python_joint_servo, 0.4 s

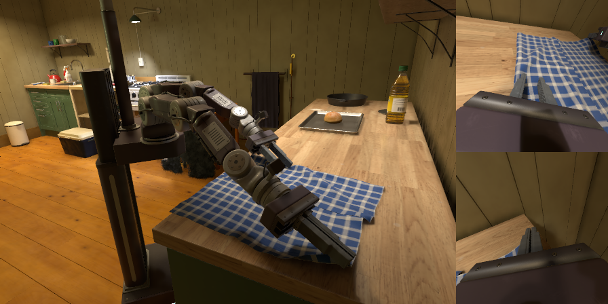R joints 72 77 39 128 10 -132, 325 -912 962, 41 -84 -35, -90 -44 0, 2. L joints -56 77 39 75 11 -80, 446 -460 928, 34 -81 -48, -92 -39 0, 30. Torso joints 639. Camera 52 -1214 1297, 24 90 -35, 96 -28 -5
right.servo_j([1.264, 1.347, 0.685, 2.237, 0.170, -2.299])
right.gripper.move(0.002)
left.servo_j([-0.970, 1.344, 0.689, 1.306, 0.185, -1.397])
left.gripper.move(0.030)
torso.move(0.639)

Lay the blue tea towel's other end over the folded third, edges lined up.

right.servo_j([1.233, 1.262, 0.817, 2.251, 0.183, -2.323])
right.gripper.move(0.003)
left.servo_j([-0.917, 1.315, 0.758, 1.487, 0.224, -1.608])
